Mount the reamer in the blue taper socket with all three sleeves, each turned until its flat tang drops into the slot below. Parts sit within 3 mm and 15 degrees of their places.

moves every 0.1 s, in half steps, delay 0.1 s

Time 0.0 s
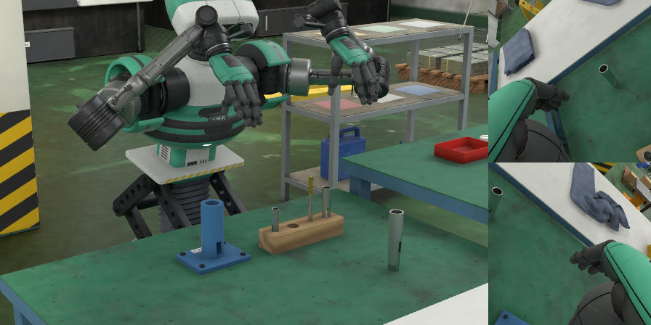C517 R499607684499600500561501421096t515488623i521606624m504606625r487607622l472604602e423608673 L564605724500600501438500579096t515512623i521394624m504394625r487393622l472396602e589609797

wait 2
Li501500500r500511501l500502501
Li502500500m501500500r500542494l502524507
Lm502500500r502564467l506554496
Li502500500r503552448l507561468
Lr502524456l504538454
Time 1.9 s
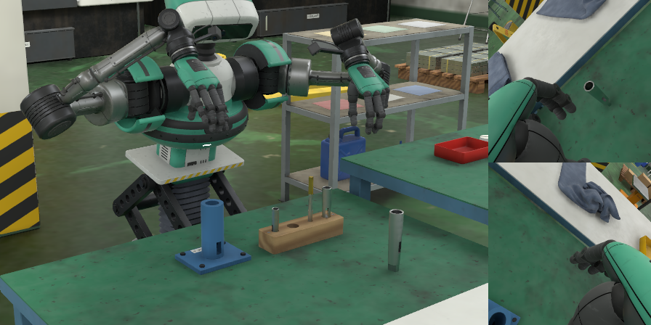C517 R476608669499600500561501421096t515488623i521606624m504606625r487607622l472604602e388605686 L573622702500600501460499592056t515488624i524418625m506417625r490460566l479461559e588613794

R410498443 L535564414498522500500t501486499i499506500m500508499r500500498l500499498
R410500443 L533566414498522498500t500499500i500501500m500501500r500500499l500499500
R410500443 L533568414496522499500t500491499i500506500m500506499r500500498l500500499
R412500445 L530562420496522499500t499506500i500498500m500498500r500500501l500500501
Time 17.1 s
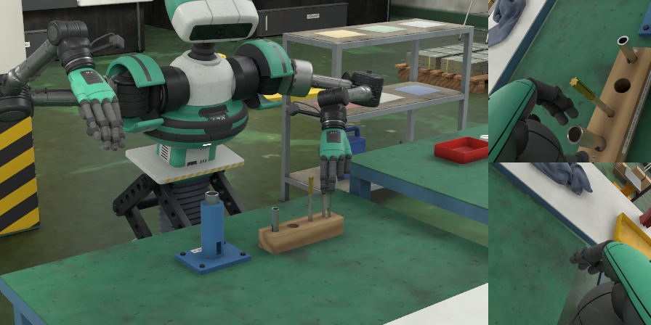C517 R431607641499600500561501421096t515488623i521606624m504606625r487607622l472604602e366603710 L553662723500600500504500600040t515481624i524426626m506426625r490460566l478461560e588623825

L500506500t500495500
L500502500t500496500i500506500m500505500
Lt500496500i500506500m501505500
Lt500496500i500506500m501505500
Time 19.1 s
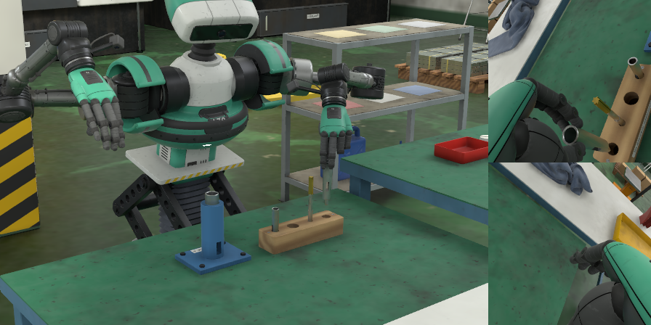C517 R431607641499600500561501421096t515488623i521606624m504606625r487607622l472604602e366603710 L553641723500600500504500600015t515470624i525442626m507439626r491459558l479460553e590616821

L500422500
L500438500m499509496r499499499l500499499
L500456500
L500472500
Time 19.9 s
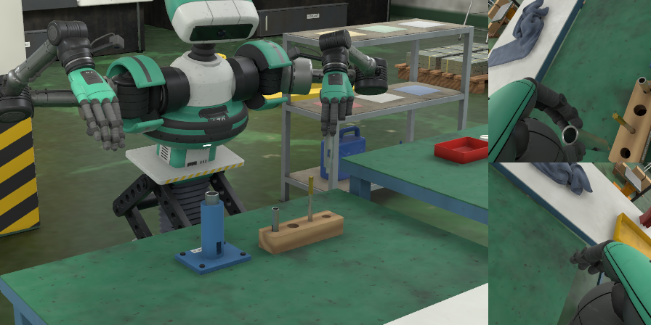C517 R431607641499600500561501421096t515488623i521606624m504606625r487607622l472604602e366603710 L553626723500600500504500600015t515470624i524442625m506439625r490457556l478458551e591612816

hold
hold
L498490498500496500500
L491480497500490500500
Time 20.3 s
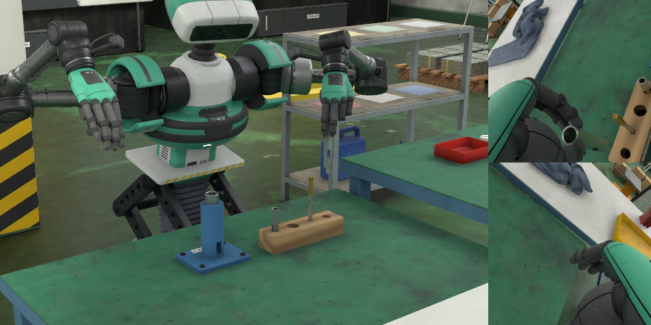C517 R431607641499600500561501421096t515488623i521606624m504606625r487607622l472604602e366603710 L553625723500600500503500600015t515470624i524442625m506439625r490457556l478458551e591611815

L478474489500486500500
L464474479500484500500
L446478468502482500500
L431482458502482500500e486470409
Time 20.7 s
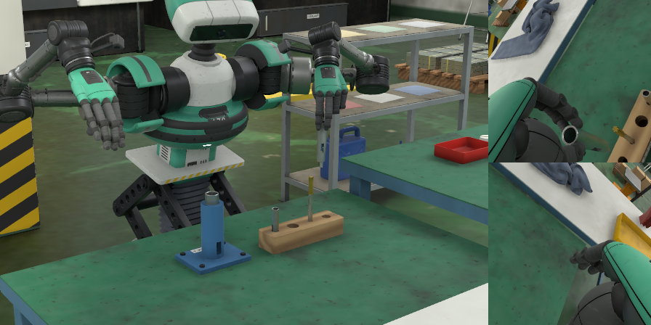C517 R431607641499600500561501421096t515488623i521606624m504606625r487607622l472604602e366603710 L545620719500600501491499600015t515470624i524442625m506439625r490457556l478458551e590608804

L418486452500482500500e477468402
L409490448500480498500e465466394
L406496446500480498500e453466392
L406500446500482500500e444468400
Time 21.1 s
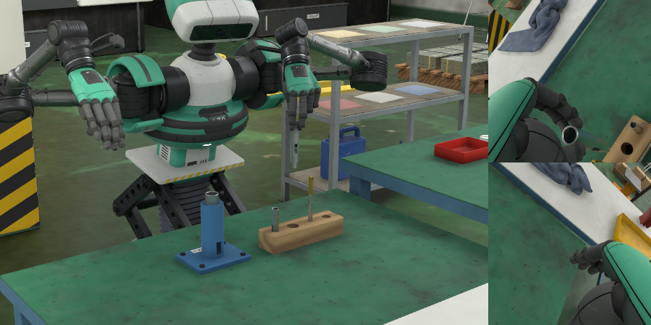C517 R431607641499600500561501421096t515488623i521606624m504606625r487607622l472604602e366603710 L527618707500600501476499597015t515470624i524442625m506439625r490457556l478458551e583601781

L407502448500482500500
L407502448500482500500
L405504448500482500500e420448428
L407504448500482500500e414426445
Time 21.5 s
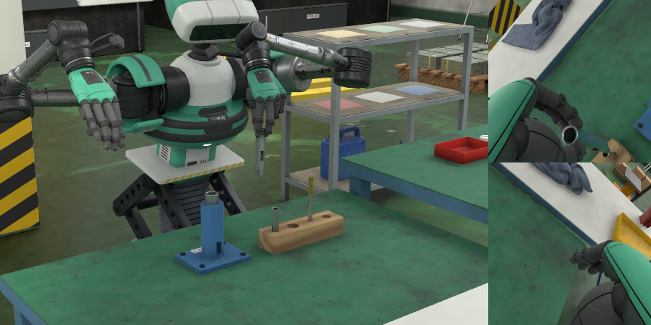C517 R431607641499600500561501421096t515488623i521606624m504606625r487607622l472604602e366603710 L504620694500600502462498592015t515470624i524442625m506439625r490457556l478459551e567592762

L415502451500480500500e413444451
L424502455498480500500e417460460
L438502463498482500500e423462472
L451502473500484500500e434468482
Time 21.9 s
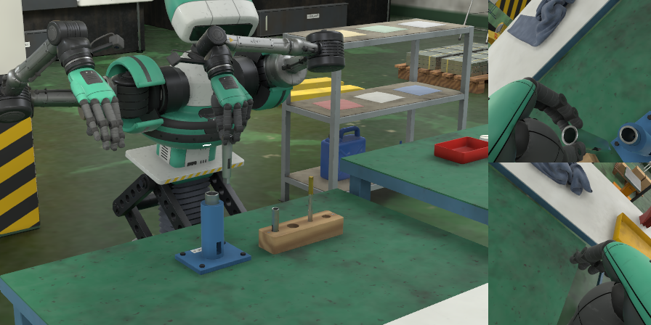C517 R431607641499600500561501421096t515488623i521606624m504606625r487607622l472604602e366603710 L490620685501600502450498587015t515470624i524442625m506439625r490457556l478458551e548582753

L467502481500486500500e450476490
L478500487498488500500e463478496
L489498494e482488499
Le496496501
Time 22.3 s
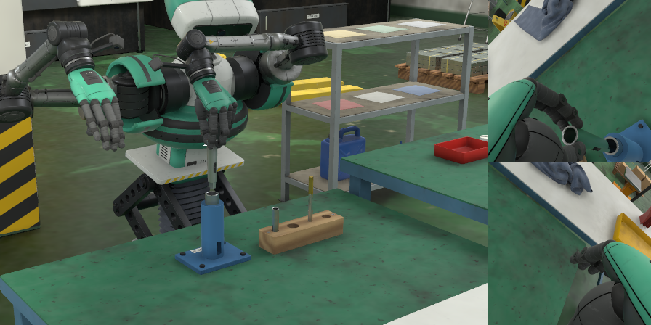C517 R431607641499600500561501421096t515488623i521606624m504606625r487607622l472604602e366603710 L484621682500600502443498582015t515470624i524442625m506439625r490457556l478459551e539577751

hold
hold
L502502500e501494504
L502508498498498500500e499488506
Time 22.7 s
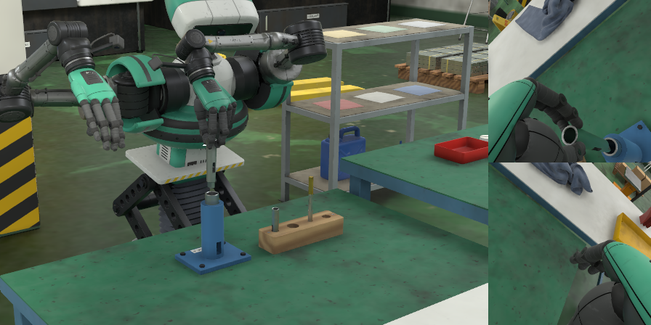C517 R431607641499600500561501421096t515488623i521606624m504606625r487607622l472604602e366603710 L484621682500600502443498582015t515470624i524442625m506439625r490457556l478459551e539577751

L502512498e499488506
L500514500e499492504
L500516502
L500514502
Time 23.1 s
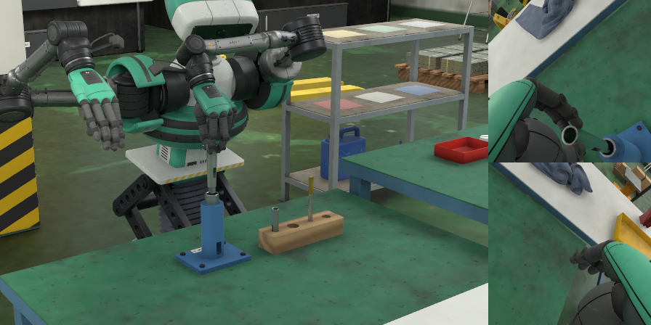C517 R431607641499600500561501421096t515488623i521606624m504606625r487607622l472604602e366603710 L484625681500600501442499582015t515470624i524442625m506439625r490457556l478458551e539576752

hold
L500502500
L500498500
hold
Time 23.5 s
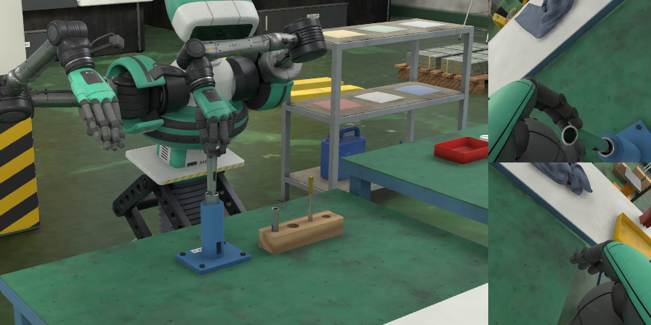C517 R431607641499600500561501421096t515488623i521606624m504606625r487607622l472604602e366603710 L484626681500600501442499582015t515470624i524442625m506439625r490457556l478458551e539576752

L500500502
L500518502
L500538500502502500500
L498550500
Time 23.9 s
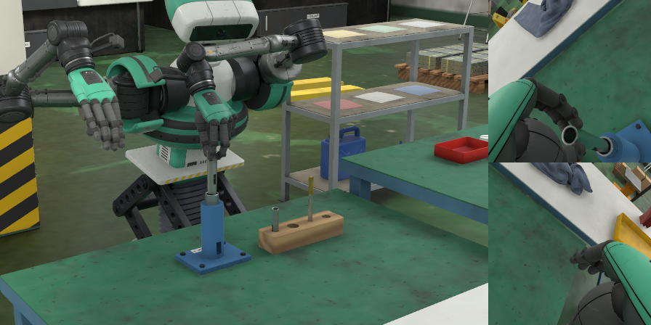C517 R431607641499600500561501421096t515488623i521606624m504606625r487607622l472604602e366603710 L484630681500600502443499582015t515470624i524442625m506439625r490457556l478459551e540578751

L500552500
L500550502e508540485
L500546502
L498538502
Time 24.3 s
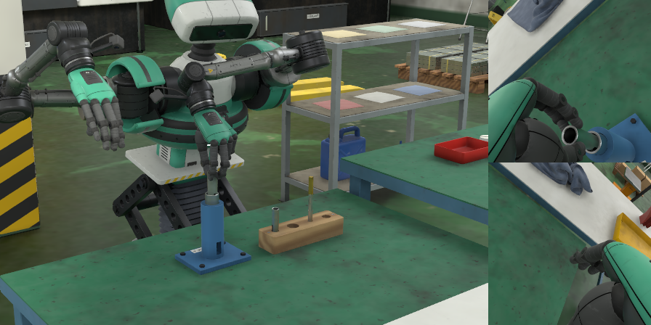C517 R431607641499600500561501421096t515488623i521606624m504606625r487607622l472604602e366603710 L484643681500600502443498582015t515470624i524442625m506439625r490457556l478458551e541585748

L500528500e501524492
L500520500e503528491
L500516500e503524493
L500512500e503522495
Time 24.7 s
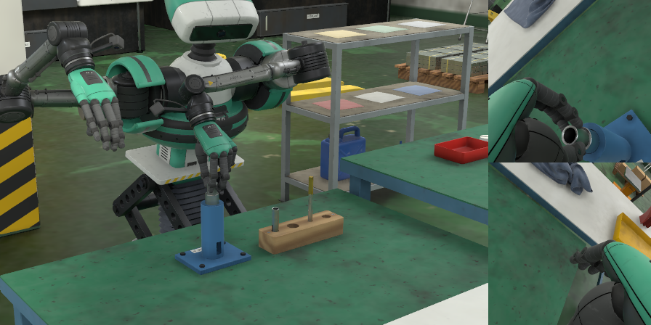C517 R431607641499600500561501421096t515488623i521606624m504606625r487607622l472604602e366603710 L484647681500600502443498582015t515470624i524442625m506439625r490457556l478458551e542590747

L500510502e506520497
Le502510498
hold
hold
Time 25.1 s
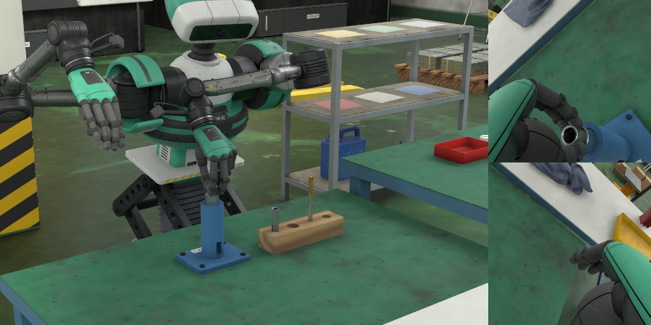C517 R431607641499600500561501421096t515488623i521606624m504606625r487607622l472604602e366603710 L484648681500600502443499582015t515470624i524442625m506439625r490457556l478458551e542593746

hold
Lt501487496i498505498m500507497
L500498502t500496499i499502500m500502499
Lt500501500i500499500m500499500
Lt500501500m500499500
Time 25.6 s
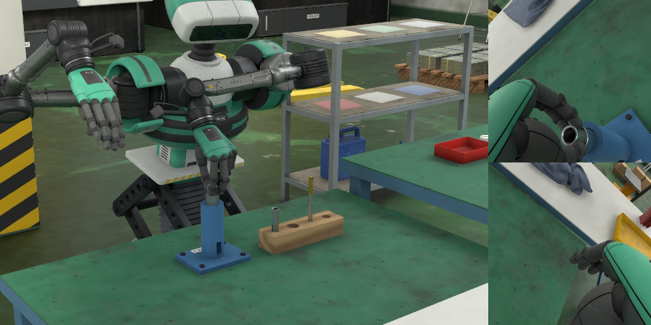C517 R431607641499600500561501421096t515488623i521606624m504606625r487607622l472604602e366603710 L484648682500600502443498582018t515472625i524441626m506438625r490457556l478458551e543593746

L500500500t500501500i500498500m500498500
Lt500502500i500498500m500498500
Lt500505500i500492500m500494500r500501501l500501501
Lt500508500i500489500m500492500r500501502l500501504
Lt500505500r500502506l500501503
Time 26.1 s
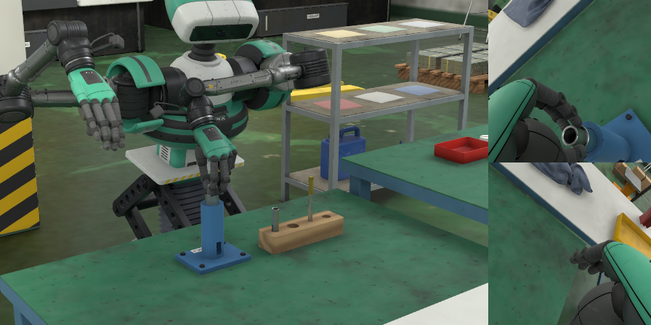C517 R431607641499600500561501421096t515488623i521606624m504606625r487607622l472604602e366603710 L484648681500600502443498582026t515475625i524436626m506433625r490457556l478459552e542593746

Lt500501500m500497500r500501504l501501506
Lr500501507l501501504
L500492500r500501505l501501504
L500480500498496500500r500501503
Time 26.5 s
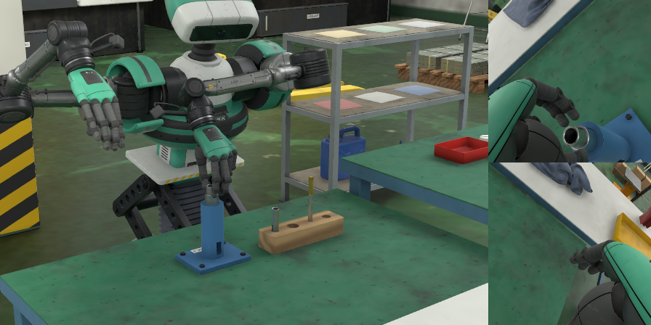C517 R431607641499600500561501421096t515488623i521606624m504606625r487607622l472604602e366603710 L484647681500600502443498582034t515478625i524429626m506429625r490459564l479461558e542593746

L515478508498494500500r500500502
L540486520500494500500r500500501l500500501
L566500532500494500500
L583518540498494500500
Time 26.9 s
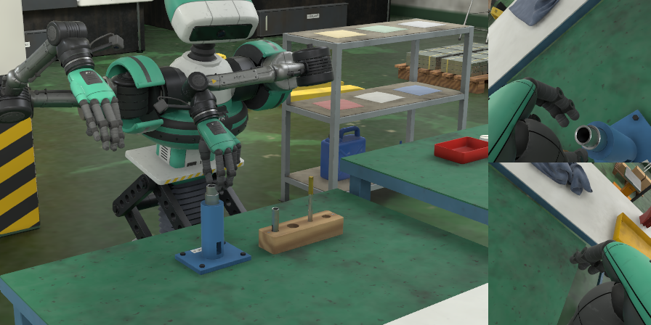C517 R431607641500600500561501421096t515488623i521606624m504606625r487607622l472604602e366603710 L490644684500600501440499580034t515478625i524429626m506429625r490460566l479461559e550592750

L592532544498492500500e578506546
L594538544500492500500e577510553
L588538543502494498500e567510552
L577536537500494498500
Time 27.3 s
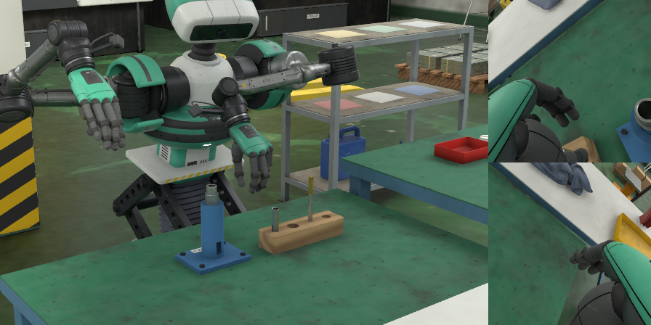C517 R431607641499600500561501421096t515488623i521606624m504606625r487607622l472604602e366603710 L512653695500600500435500576034t515478625i524429626m506429625r490460566l478461560e566594761

L557528527500494500500
L535522517500494500500
L515516508
L505506503
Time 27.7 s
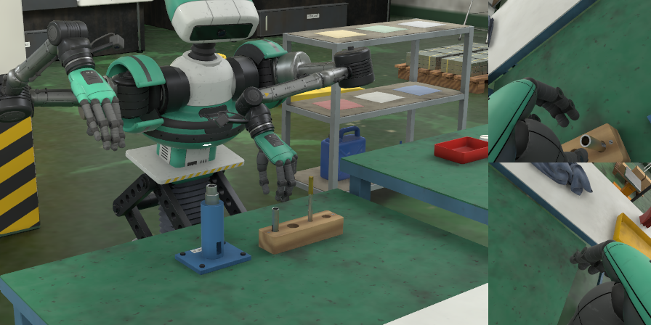C517 R431607641499600500561501421096t515488623i521606624m504606625r487607622l472604602e366603710 L521658699500600499433501574034t515478625i524429626m506429625r490460566l478461560e573597767

hold
hold
hold
L500512500
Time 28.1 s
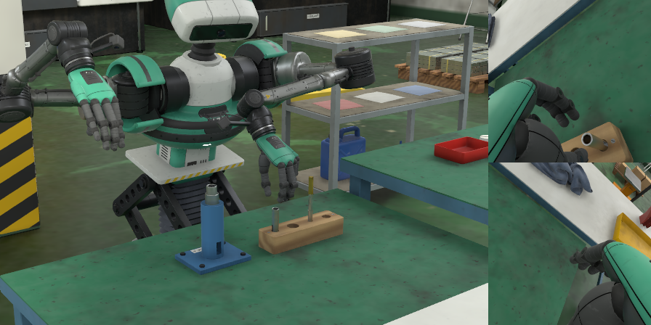C517 R431607641499600500561501421096t515488623i521606624m504606625r487607622l472604602e366603710 L521658699500600499432501574034t515478625i524429626m506429625r490460566l478461560e573597767

L500524498502498502500
L500532498
L500534500500500500500
L500528502
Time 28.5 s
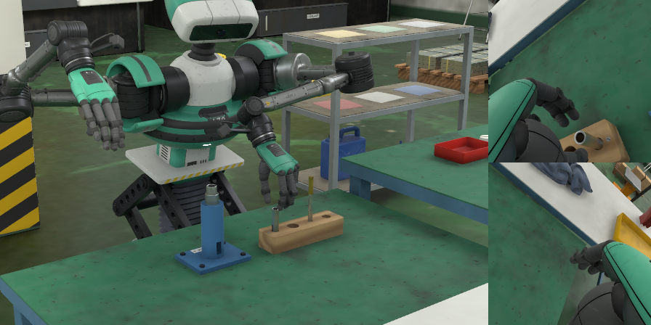C517 R431607641499600500561501421096t515488623i521606624m504606625r487607622l472604602e366603710 L521664699500600500432500573034t515478625i524429626m506429625r490460566l478461560e572600766

L500522502t500496500i499504500m500503500e500506498
L498514500t500494500i499506500m500505500e500502498
Lt500494500i500506500m500505500e498496498
L500502500t500495500i500506500m500505500
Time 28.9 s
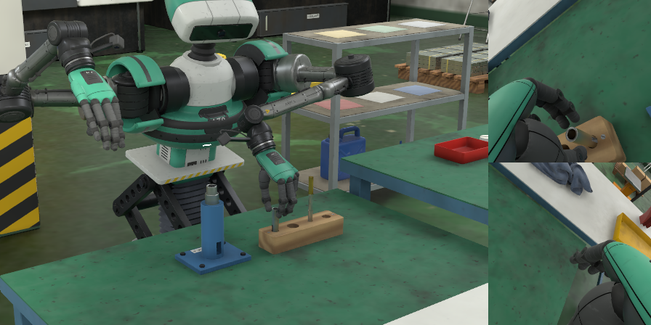C517 R431607641499600500561501421096t515488623i521606624m504606625r487607622l472604602e366603710 L521668699500600500432500573025t515473625i523434626m506433625r490460566l478461560e572601765

Lt500495500i500506500m500505500
Lt500495500i500506500m500505500
Lt500495500i500506500m500505500
Lt500495500i500506500m500505500
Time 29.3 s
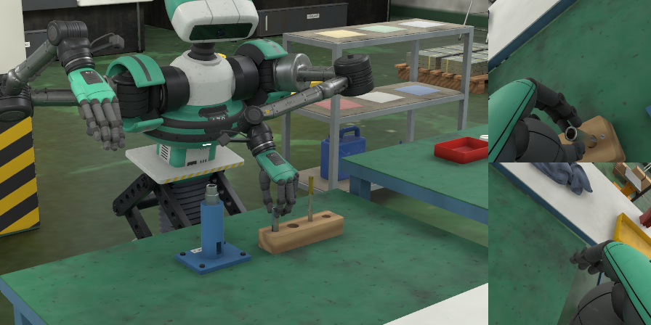C517 R431607641499600500561501421096t515488623i521606624m504606625r487607622l472604602e366603710 L521668699500600500432500573013t515468625i524440626m506439626r490460566l478461560e572601765

Lt500499500i500502500m500506500
Lt500497499i500503499m500501499
Lt501492497i499504498m500502498r500500499l501500499
Lt501487496i499506498m500503498r500500497l501500497
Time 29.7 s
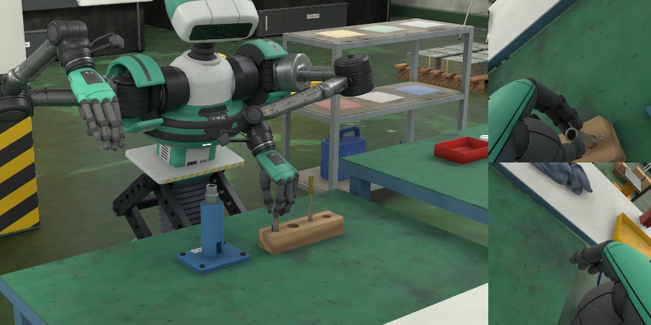C517 R431607641499600500561501421096t515488623i521606624m504606625r487607622l472604602e366603710 L521668699500600500432500573011t515468625i524443626m506441625r490460566l479461560e572601765

Lt501489497
L500496502r500500497l501500497
L500490502m500505498r500500497l501500497
L500480500
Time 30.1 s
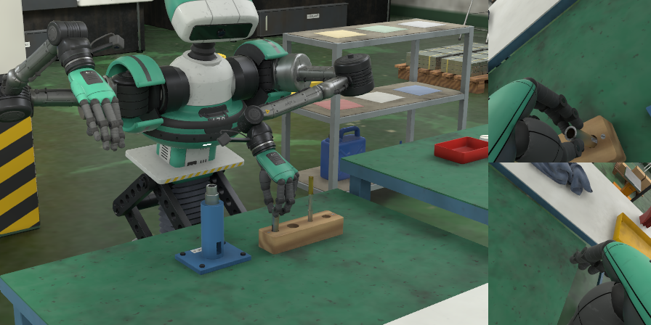C517 R431607641499600500561501421096t515488623i521606624m504606625r487607622l472604602e366603710 L521667699500600500432500573009t515466624i524443626m506441626r490460562l479461556e572600766

L500462500t501490497i498506498r500500497l500500498
L500446500r500500497l500500498
L500440500t501488497i498507498l500500498
L500444502t501488496m499506497r500499498l500499498
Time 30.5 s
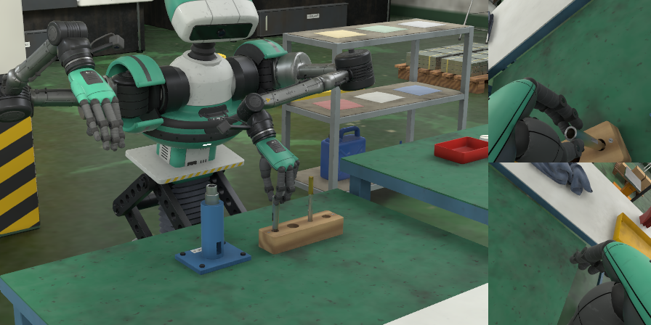C517 R431607641499600500561501421096t515488623i521606624m504606625r487607622l472604602e366603710 L521656699500600500432500573009t515466625i524442626m506441626r490460558l479461553e573596767

L500458500i499508497
L500472500r500499499
L498486500r499499499l500499499
hold
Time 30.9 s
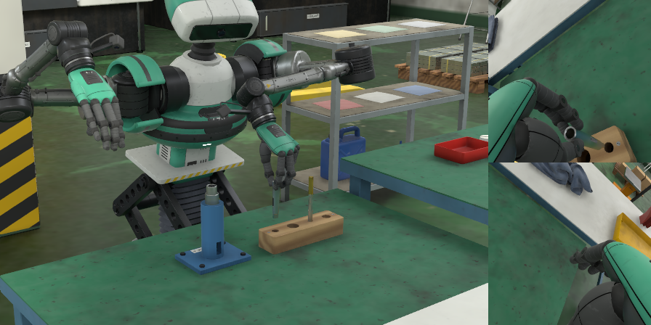C517 R431607641499600500561501421096t515488623i521606624m504606625r487607622l472604602e366603710 L521651699500600500432500573008t515466624i524444625m505441625r490459557l479460552e573594768

hold
Li498506498r500499499l500499499
L500498500500502500500
L500494500500510500500e506490509
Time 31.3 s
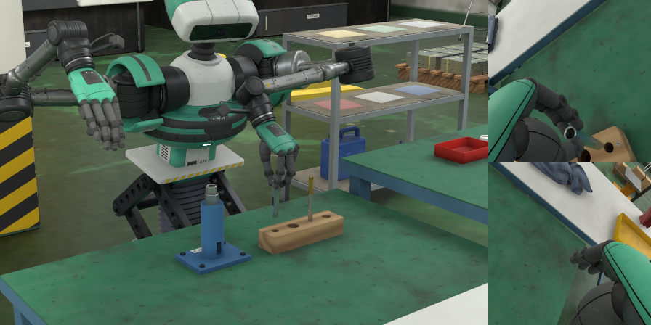C517 R431607641499600500561501421096t515488623i521606624m504606625r487607622l472604602e366603710 L521651699500600500432500574008t515466624i524444626m505441625r490458556l478458551e573594768

L500488500500518500500
L500482500500526500500
L496474499498532502500
L491466497498534502500
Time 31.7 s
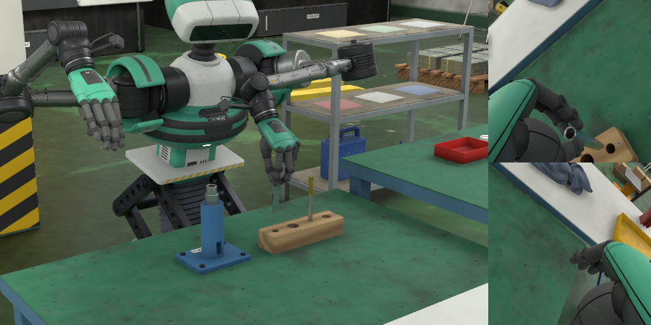C517 R431607641499600500561501421096t515488623i521606624m504606625r487607622l472604602e366603710 L520646699499600500450500587008t515466624i524444626m505441625r490458556l478458551e575592772

L485462496500536500500
L478456491500538500500
L470454487498538502500e499488504
L461452482498538502500e489486492
